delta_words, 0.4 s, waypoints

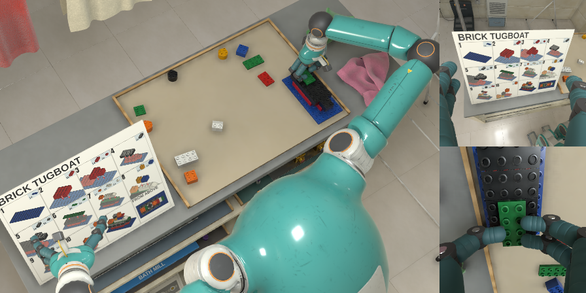R 352 1648 1173, -1 100 0, -84 -1 -55, 15, tips 0 -16 130, 12 16 131, -12 16 131. L -254 1341 518, -22 58 78, 93 -11 35, 126, tips 0 75 145, 12 -74 147, -12 -74 147. Base. Camera 1720, 4 87 48, 100 -5 0

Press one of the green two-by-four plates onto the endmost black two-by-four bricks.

R down 3 away 1 tipaway 0 close 4t500499500i500497500m500496500 L right 0 B500500500
